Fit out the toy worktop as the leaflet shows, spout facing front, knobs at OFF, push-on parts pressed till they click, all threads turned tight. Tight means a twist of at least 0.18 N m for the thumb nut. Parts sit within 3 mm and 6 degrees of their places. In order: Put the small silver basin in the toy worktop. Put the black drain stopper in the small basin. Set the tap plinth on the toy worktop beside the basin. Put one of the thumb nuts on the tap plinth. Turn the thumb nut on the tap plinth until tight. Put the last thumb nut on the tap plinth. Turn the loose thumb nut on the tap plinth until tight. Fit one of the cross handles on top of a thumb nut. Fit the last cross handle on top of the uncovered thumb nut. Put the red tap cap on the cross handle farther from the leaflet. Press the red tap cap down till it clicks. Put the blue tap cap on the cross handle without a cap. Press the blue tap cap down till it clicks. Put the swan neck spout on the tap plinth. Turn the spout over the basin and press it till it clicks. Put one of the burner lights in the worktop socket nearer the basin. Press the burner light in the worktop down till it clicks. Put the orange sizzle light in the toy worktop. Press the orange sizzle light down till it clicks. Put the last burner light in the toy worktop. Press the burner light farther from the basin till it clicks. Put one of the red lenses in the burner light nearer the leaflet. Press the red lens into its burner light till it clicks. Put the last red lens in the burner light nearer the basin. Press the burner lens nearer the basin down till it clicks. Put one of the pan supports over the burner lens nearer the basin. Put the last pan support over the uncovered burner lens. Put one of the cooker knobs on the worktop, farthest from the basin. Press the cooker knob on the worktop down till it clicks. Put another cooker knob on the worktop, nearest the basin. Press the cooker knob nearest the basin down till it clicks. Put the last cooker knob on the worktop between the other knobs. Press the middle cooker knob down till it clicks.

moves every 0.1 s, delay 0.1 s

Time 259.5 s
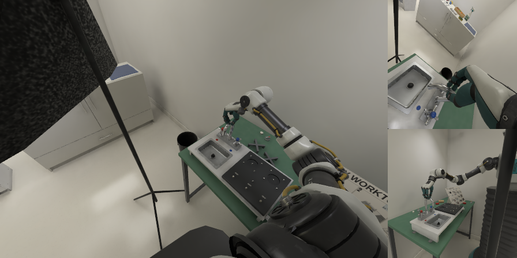C544 R545632395506600504429501570010t515534624i524559625m505558624r490543556l478542551e587596302 E470544

hold
R499499498500500500500
R500498499
hold
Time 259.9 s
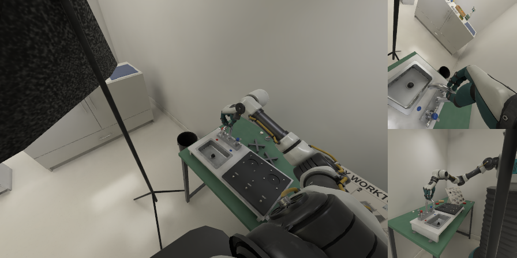C544 R544632394508599506429501571010t515534624i524559625m505558624r490543556l478542551e587597301 E470544

hold
R499500499t501534484i497482493m500483491
R499503499t505546472i495476488m500477486
R499504499t506547470i495475487m501476485
